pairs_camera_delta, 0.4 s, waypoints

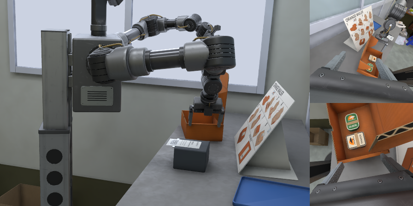R 207 84 1595, -5 78 62, 100 5 1, 109. L 296 -210 1817, 20 75 -64, -97 4 -26, 90. Base. Camera 500, 4 -98 -22

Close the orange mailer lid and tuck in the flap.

R: position x=-1 y=+9 z=+2 rotation rx=-0.8 ry=-0.4 rz=-0.6 grip=+1 | L: position x=+27 y=-4 z=-83 rotation rx=+25.2 ry=-11.1 rz=+2.5 | base forward=+0 left=+0 turn_left=+0.0
